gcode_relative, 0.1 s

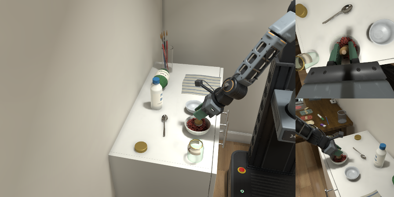R 215 -441 88, -5 -64 -77, -100 9 -1, 22. Camera 1096 -401 790, -78 -23 -58, -25 97 -4

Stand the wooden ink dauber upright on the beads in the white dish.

G91 G1 X0.5 Y-2.8 Z-1.0 A0.0 B0.0 C0.0 S12.2
